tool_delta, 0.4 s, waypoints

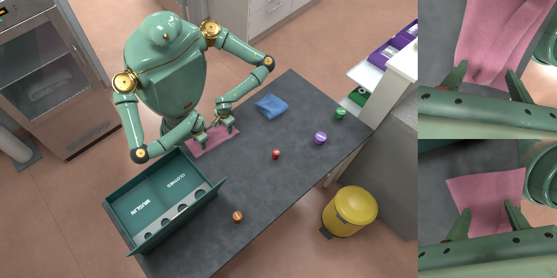R -153 1368 779, 0 100 -1, -63 1 77, 61. L -17 1368 870, 0 100 -1, -62 1 78, 70. Base. Camera 1398, -6 86 50, 100 8 0

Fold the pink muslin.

R533472483501499505472 L472464484500499507463 B500500500
